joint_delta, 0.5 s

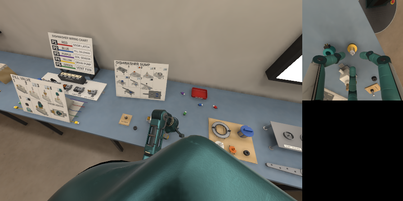R joints 62 7 101 -34 -91 -120, 199 -346 910, 3 3 -100, 62 79 4, 44, tips 0 -30 152, 26 15 152, -26 15 152. Torso joints 793. Base. Head -49 54. Camera 78 -54 1678, 38 -44 -81, -75 -66 0

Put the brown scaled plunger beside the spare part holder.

R399619397464448547501t500499500i501501500m499501500 B500500500
